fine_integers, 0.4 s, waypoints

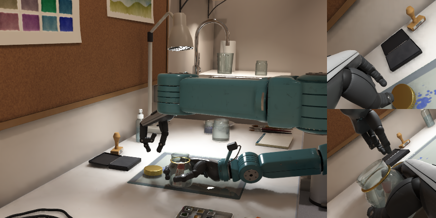R 574 299 37, -8 97 -21, 100 9 0, 34, tips 15 21 123, 21 72 124, 4 68 124. L 695 305 86, 0 -1 -100, -58 -82 1, 8, tips 15 -31 124, 16 -63 126, 7 -44 74. Camera -363 756 424, 89 -41 -18, -41 -91 1
57392,29901,3694,-12916,-14074,-10466,3400,1479,2108,12257,2104,7246,12373,360,6770,12387,69475,30524,8600,29861,-9459,78,762,1521,-3074,12418,1558,-6300,12576,661,-4371,7447

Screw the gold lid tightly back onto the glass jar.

57396,29900,3680,-12913,-14087,-10465,1885,1819,5209,11459,1996,5574,12116,439,5274,11684,69504,30544,6932,30042,-9215,-7,751,1520,-3140,12421,1556,-6287,12576,657,-4376,7415
